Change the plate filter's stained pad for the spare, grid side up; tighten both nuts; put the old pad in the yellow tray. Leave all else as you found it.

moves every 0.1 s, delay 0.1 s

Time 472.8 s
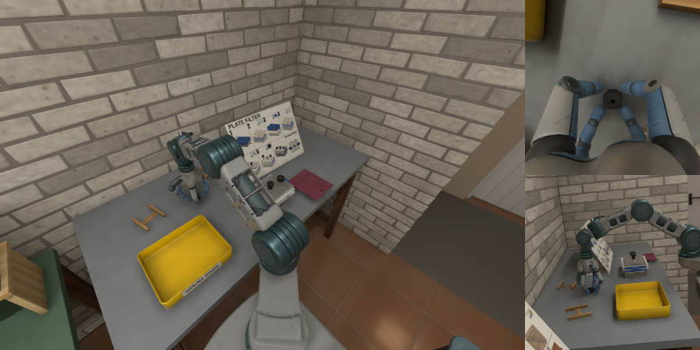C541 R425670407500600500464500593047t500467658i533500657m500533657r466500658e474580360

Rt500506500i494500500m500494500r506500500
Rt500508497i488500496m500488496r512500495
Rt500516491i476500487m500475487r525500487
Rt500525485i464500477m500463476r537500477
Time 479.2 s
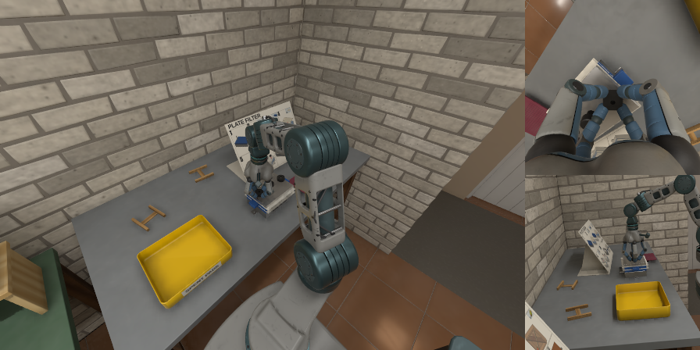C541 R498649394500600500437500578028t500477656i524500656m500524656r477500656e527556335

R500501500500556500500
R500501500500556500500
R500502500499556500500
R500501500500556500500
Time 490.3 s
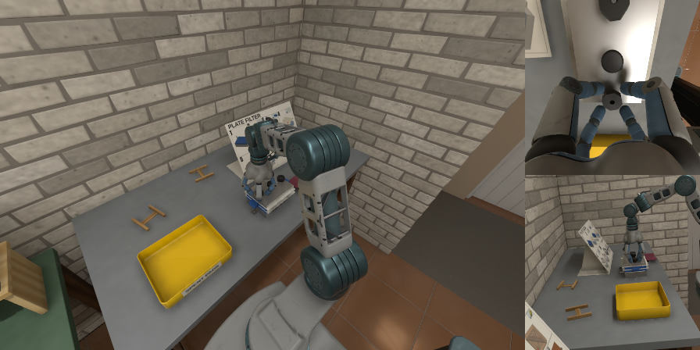C541 R498650395500600500507500400040t500471658i529500658m500530658r471500658e528559335

Rt500515492i476500487m500477487r525500487
Rt500523486i464500476m500465477r536500476
Rt500524486i463500475m500464477r538500475
Rt500525486i462500474m500464476r539500474
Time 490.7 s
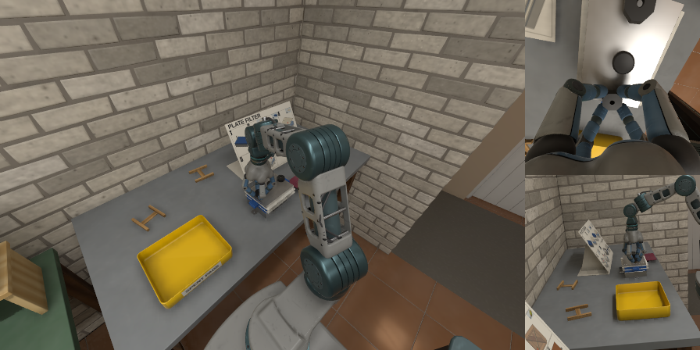C541 R498650394500600500523500403029t500476656i524500657m500524656r476500657e528559334

Rm500463475
R500498500i462500474
R500497500
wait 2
R500497500500524500500
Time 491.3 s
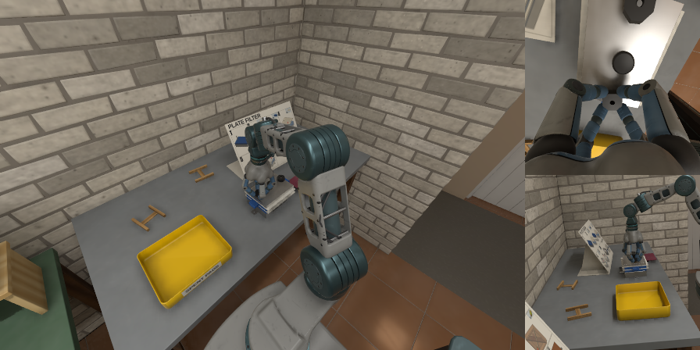C541 R498650394500600499522499403028t500476656i523500657m500524656r476500657e528559334

R500497500500548500500
R500497500501557500500
R500497500501557500500
R500497500500558500500
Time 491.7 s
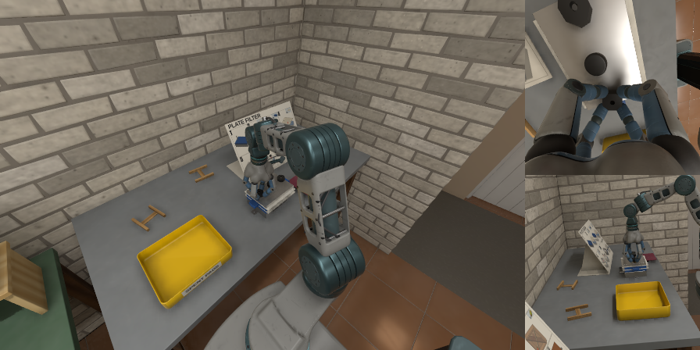C541 R498650394500600500458500409028t500476656i523500657m500524656r476500657e528558334

R500497500500558500500e501502500
R500497500500558500500
R500497500500558500500
R500497500500558500500
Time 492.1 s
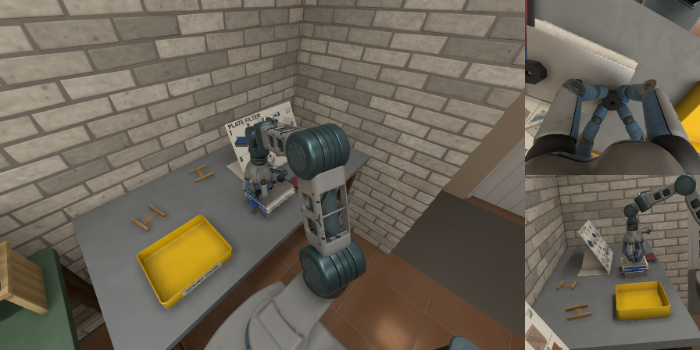C541 R497650394500600500404500473028t500476656i523500657m500524656r476500657e528558334

R500497500500557500500
R501497500500557500500
R501497500500558500500t500524487i461499473r539499473
R501497500500558500500
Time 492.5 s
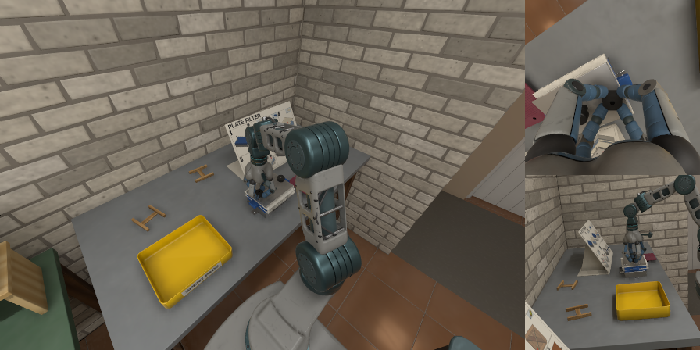C541 R498650394500600500416500555028t500476656i523500657m500524656r476500657e527557334

R501497500500558500500e500501500
R501497500499558500500
R501497500500558500500
R501497500500558500500
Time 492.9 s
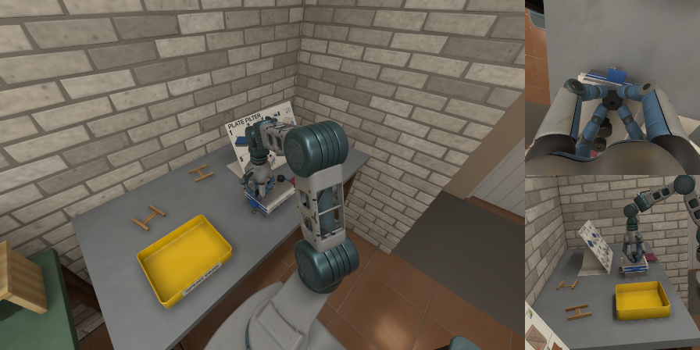C541 R497650394500600500487500599028t500476656i523500657m500524656r476500657e527557334

R501497500500558500500
R501497500500558500500
R501497500500558500500e501499500
R501497499500558500500
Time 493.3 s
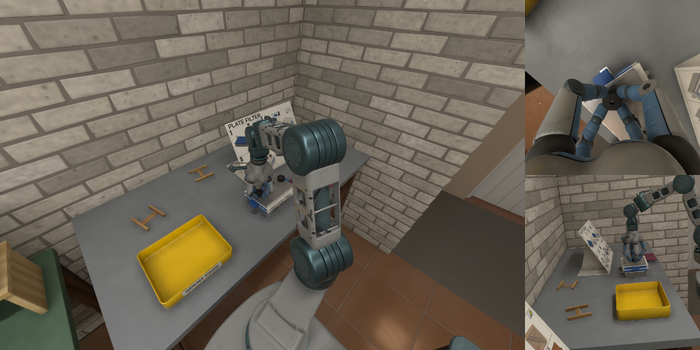C541 R498650394500600500567500574028t500476656i523500657m500524656r476500657e526555334

R501497499500557500500
R501497499500558500500
R501497499500558500500t500518491i469499481m500471483r531499481
R501497499500558500500t500506497i489500495m500490495r511500495
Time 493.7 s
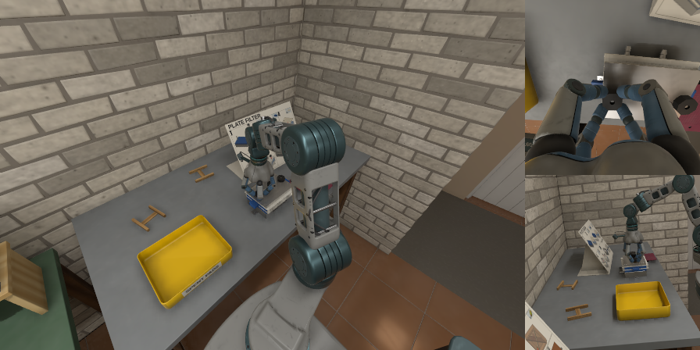C541 R498650394500600500600500498028t500476656i523500657m500524656r476500657e525555335

R500498499500554500500t500499500i501500500m500501500r499500500e501500499
R500498499500534500500t500497500i503500500m500503500r497500500
Rt500495500i505500500m500505500r495500500
R500499500t500493500i508500500m500508500r493500500
